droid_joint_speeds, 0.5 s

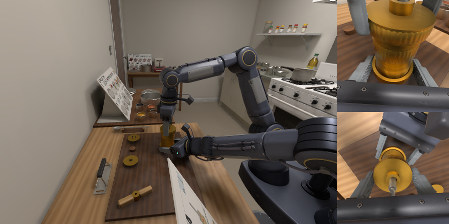R joints 12 17 2 81 -21 79 27, 466 -369 958, 0 0 -100, 55 83 0, 70. L joints -38 67 19 81 20 -14 128, 465 -366 868, 42 -80 -43, -88 -47 0, 73. Torso joints 396. Base. Camera 695 185 1323, -34 -84 -43, -93 37 2

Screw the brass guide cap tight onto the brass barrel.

[-0.22, 0.01, -0.29, 0.00, 0.09, -0.03, 1.89, 0.41, 0.00, 0.00, 0.00, 0.00, 0.00, 0.00, 0.00, 0.42, 0.000, 0.000, 0.000, 0.000]
